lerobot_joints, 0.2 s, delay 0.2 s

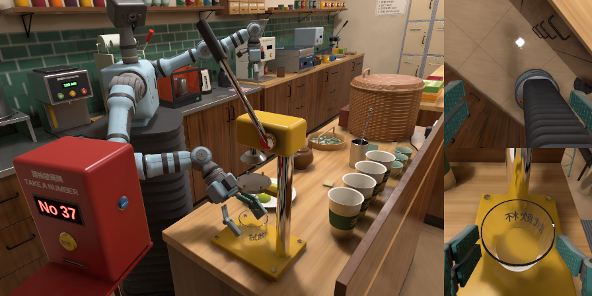R joints -8 59 102 13 -64 67, 413 -569 68, 54 -55 -64, -71 -71 1, 95. L joints 101 0 14 0 -115 0, 552 212 314, 0 0 -100, 0 -100 0, 120. Torso joints 419. Camera 328 -1228 584, 3 92 -40, 100 -5 -6
{"right_j1.pos": -7.5, "right_j2.pos": 59.3, "right_j3.pos": 102.5, "right_j4.pos": 13.1, "right_j5.pos": -63.6, "right_j6.pos": 67.0, "right_grip.pos": 79, "left_j1.pos": 101.0, "left_j2.pos": 0.0, "left_j3.pos": 13.7, "left_j4.pos": 0.0, "left_j5.pos": -114.7, "left_j6.pos": 0.0, "left_grip.pos": 100, "t1.pos": 418.8}

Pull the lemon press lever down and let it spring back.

{"right_j1.pos": -12.7, "right_j2.pos": 61.2, "right_j3.pos": 121.9, "right_j4.pos": 3.4, "right_j5.pos": -82.1, "right_j6.pos": 80.9, "right_grip.pos": 79, "left_j1.pos": 101.7, "left_j2.pos": 0.0, "left_j3.pos": 12.0, "left_j4.pos": 0.0, "left_j5.pos": -113.6, "left_j6.pos": 0.0, "left_grip.pos": 100, "t1.pos": 418.8}
